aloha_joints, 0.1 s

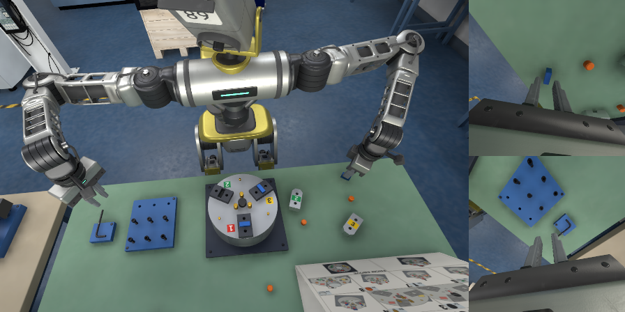R joints 80 98 -72 126 -84 96 -30, 289 -401 182, 0 0 -100, 86 -52 0, 20. L joints 89 107 -113 134 -98 74 -101, 209 368 44, -9 -12 -99, 79 -62 0, 24. Torso joints 394. Base. Camera 610 -21 757, -59 0 -81, 9 99 -6
[1.548, 1.861, -1.967, 2.343, -1.712, 1.296, -1.757, 0.22, 1.404, 1.708, -1.256, 2.197, -1.463, 1.684, -0.530, 0.18, 0.394, 0.000, 0.000, 0.000]

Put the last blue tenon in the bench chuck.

[1.530, 1.841, -1.990, 2.325, -1.730, 1.260, -1.747, 0.22, 1.404, 1.709, -1.256, 2.198, -1.462, 1.684, -0.531, 0.18, 0.394, 0.000, 0.000, 0.000]
